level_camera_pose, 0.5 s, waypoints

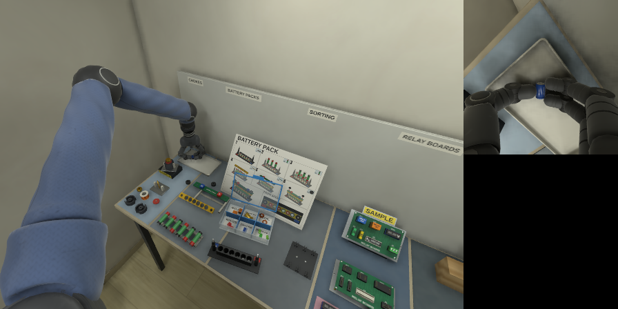R -223 839 949, 0 100 7, 97 -1 26, 12, tips 0 -18 158, 15 16 159, -15 16 159. Base. Camera 845, 1 65 76, 100 -1 0
R444710487500600507597499526012t500500500i500500500m500500500 B500500500

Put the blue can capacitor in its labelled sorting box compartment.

R444704487500600507597499526008t500502499i500499499m500498500
